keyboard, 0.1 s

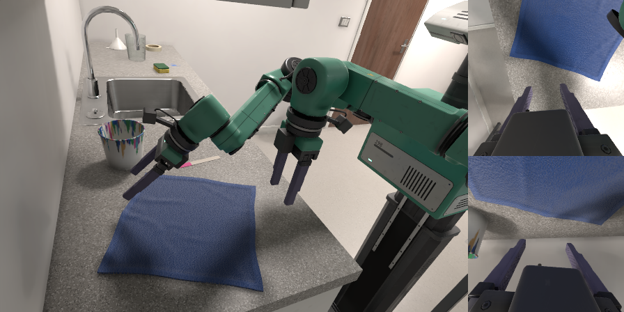R -175 401 478, -66 74 -9, 13 0 -99, 75. L 143 347 434, -4 100 0, -34 -1 94, 51. Camera 507, 7 54 84, 99 -12 0

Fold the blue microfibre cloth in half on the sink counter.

R> f4 x39 L> a8 f10 w5 k1 e3 j4 x15
